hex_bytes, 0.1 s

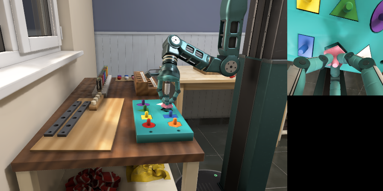R 103 279 789, -1 100 0, 21 0 98, 9, tips 0 -13 152, 11 6 152, -11 6 152. Base. Camera 1154, 0 31 95, 100 -1 0

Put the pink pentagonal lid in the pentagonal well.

7FE800805800800800FFF800800800800800800800800800800800800
